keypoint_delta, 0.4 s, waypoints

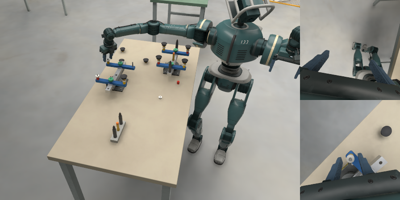R -289 924 1450, -18 97 17, 71 0 70, 43. L 678 721 1010, 0 100 0, -87 0 49, 110. Base. Camera 1065, 0 67 74, 100 -1 0

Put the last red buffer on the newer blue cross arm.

R582454364491495517497496510 L500500500
